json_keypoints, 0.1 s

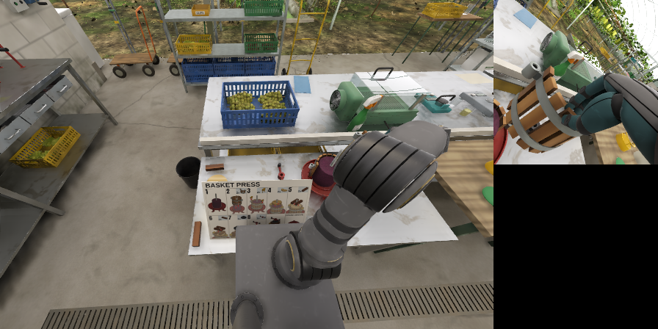R 396 -355 359, 18 -12 -98, 82 -52 22, 4, tips 14 31 104, 19 47 105, 4 48 106. Base. Camera 12 155 806, 58 -2 -82, -4 -100 0
{"arm": {"points": [373.6, -340.7, 475.8, 385.5, -348.2, 356.0, 405.6, -360.9, 361.2], "thumb": [13.5, 30.6, 104.0], "index": [18.7, 47.3, 105.3], "middle": [3.8, 47.7, 105.6]}, "base": [0.0, 0.0, 0.000]}

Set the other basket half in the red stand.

{"arm": {"points": [312.2, -358.6, 456.2, 326.7, -366.5, 336.9, 343.9, -375.6, 341.3], "thumb": [14.4, 45.2, 98.2], "index": [17.0, 37.6, 101.2], "middle": [3.3, 41.3, 102.5]}}
